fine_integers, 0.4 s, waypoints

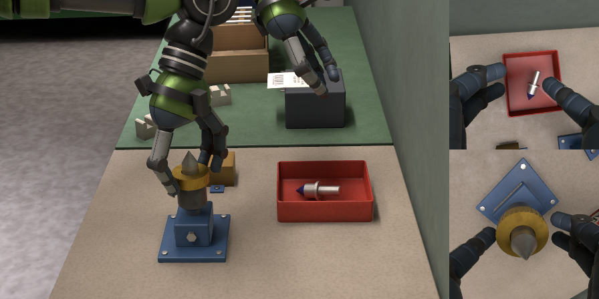R 556 85 111, 3 8 -100, 28 95 9, 55, tips 0 -37 146, 12 35 146, -12 36 147. L 678 283 184, 51 5 -86, 18 -98 5, 37, tips 0 28 145, 12 -26 147, -12 -27 147. Camera 998 -705 598, -39 80 -45, 91 42 -5
55598,8455,11095,4515,30912,1351,5510,0,-3672,14588,1151,3484,14606,-1152,3613,14690,67816,28276,18372,30154,2883,8308,3728,0,2778,14545,1152,-2631,14678,-1151,-2690,14679

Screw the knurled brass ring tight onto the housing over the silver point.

55404,8333,11081,-10180,29918,1124,5488,0,-3661,14592,1151,3493,14612,-1152,3601,14697,67826,28286,18372,30155,2883,8308,3725,0,2744,14559,1151,-2666,14685,-1151,-2737,14671
